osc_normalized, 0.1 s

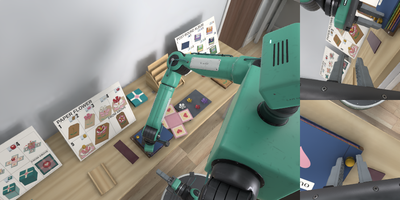R 432 -27 858, 1 -1 -100, -33 94 -1, 25. L 317 86 919, 99 -16 -3, -5 -15 -99, 23. Base. Camera 192 444 2068, 27 -52 -81, -88 -48 1

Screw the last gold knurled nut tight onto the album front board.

[0.000, 0.000, 0.000, -0.004, -0.001, 0.309, 0.55, 0.000, 0.000, 0.000, 0.000, 0.000, 0.000, 0.57, 0.000, 0.000, 0.000]
